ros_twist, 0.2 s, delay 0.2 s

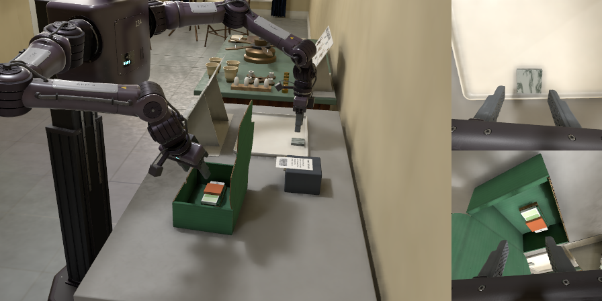R 437 -199 950, 9 58 -81, -98 18 2, 54. L 564 432 859, -1 -1 -100, -13 99 -1, 63. Base. Camera 911 -1202 1546, -33 84 -44, 93 37 2

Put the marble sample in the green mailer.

right_twist: {linear: {x: 0.000, y: 0.000, z: 0.000}, angular: {x: 0.00, y: 0.00, z: 0.00}}
right_gripper: {position: 0.054}
left_twist: {linear: {x: -0.003, y: 0.000, z: -0.004}, angular: {x: -0.02, y: -0.01, z: -0.02}}
left_gripper: {position: 0.063}
cmd_vel: {linear: {x: 0.000, y: 0.000}, angular: {z: 0.00}}
